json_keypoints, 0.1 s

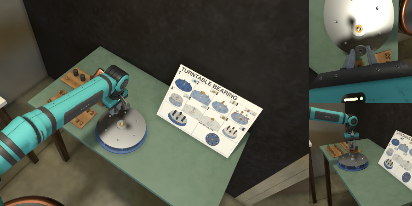R 701 18 921, 0 1 -100, -100 5 0, 33. Camera 246 -393 1847, 53 26 -81, 60 -79 14
{"arm": {"points": [700.6, 17.1, 1040.7, 726.9, 16.7, 920.7, 674.3, 19.1, 920.7]}}

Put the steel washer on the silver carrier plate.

{"arm": {"points": [694.3, -28.8, 1030.6, 704.9, -29.5, 910.6, 683.5, -28.5, 910.6]}}
